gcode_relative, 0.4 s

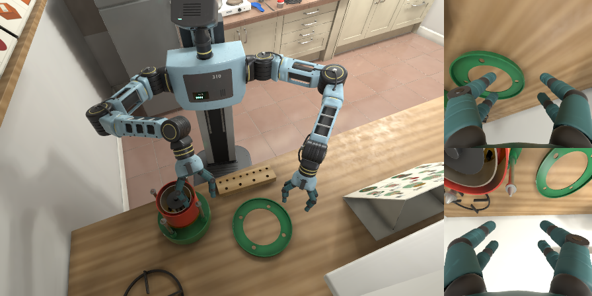R 588 -69 1007, 61 15 -78, -24 97 1, 68, tips 18 -42 131, 19 42 131, -19 42 131, -19 -42 131. L 564 275 824, 33 -21 -92, 54 84 0, 67, tips 18 42 131, 19 -42 131, -19 -42 131, -19 42 131. Base. Camera 928 27 1650, -63 -1 -78, 10 99 -9

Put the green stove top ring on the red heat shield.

T1 G91 G1 X16.6 Y52.6 Z-62.2 A-0.7 B5.1 C-12.9 S67.8
T2 G91 G1 X50.2 Y-33.7 Z-29.7 A-3.7 B-6.4 C11.0 S66.9
